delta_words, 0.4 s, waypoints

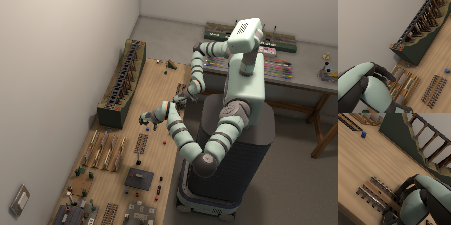R 140 1391 1203, -3 98 -17, -98 0 17, 27, tips 13 12 91, 13 66 91, 5 37 63. L -23 1162 891, 0 100 0, 91 0 -42, 39, tips 13 -4 104, 13 -74 105, 5 -36 62. Base. Camera 1394, 5 76 64, 100 -7 0

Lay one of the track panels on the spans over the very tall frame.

R right 0 tipaway 0 close 8t501504500i501493500m500500499 L away 1 open 1t500500500i500500500m500500500 B500500500
